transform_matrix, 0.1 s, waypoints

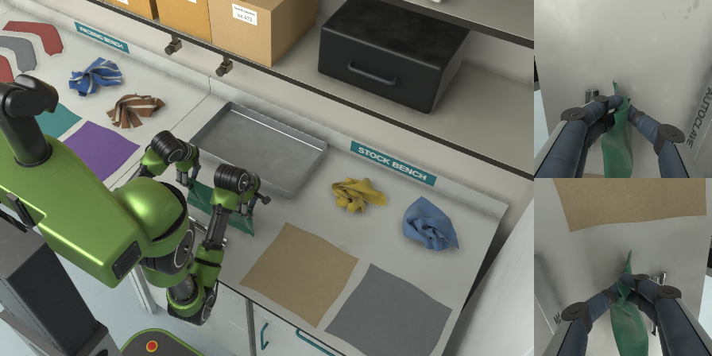R 488 -150 113, -2 0 -100, -100 4 2, 0, tips 0 -5 146, 12 5 147, -12 7 147. L 487 75 113, -2 0 -100, 100 0 -2, 0, tips 0 6 146, 12 -8 147, -12 -7 147. Base. Camera -282 -729 1437, 53 35 -77, 54 -84 -1
right matrix: -0.035 -0.999 -0.021 0.488 -0.999 0.035 0.002 -0.150 -0.002 0.021 -1.000 0.113; gripper: 0.000; thumb: 0.000 -0.005 0.146; index: 0.012 0.005 0.147; middle: -0.012 0.007 0.147
left matrix: -0.002 1.000 -0.022 0.487 1.000 0.002 0.001 0.075 0.001 -0.022 -1.000 0.113; gripper: 0.000; thumb: 0.000 0.006 0.146; index: 0.012 -0.008 0.147; middle: -0.012 -0.007 0.147
base: 0.000 0.000 0.000

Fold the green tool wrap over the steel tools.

right matrix: -0.035 -0.999 -0.021 0.487 -0.999 0.035 0.003 -0.151 -0.002 0.021 -1.000 0.113; thumb: 0.000 0.024 0.128; index: 0.012 -0.018 0.134; middle: -0.012 -0.015 0.135
left matrix: 0.002 1.000 -0.025 0.487 1.000 -0.002 -0.001 0.075 -0.001 -0.025 -1.000 0.113; thumb: 0.000 -0.023 0.128; index: 0.012 0.015 0.135; middle: -0.012 0.014 0.136
base: 0.001 0.001 0.000
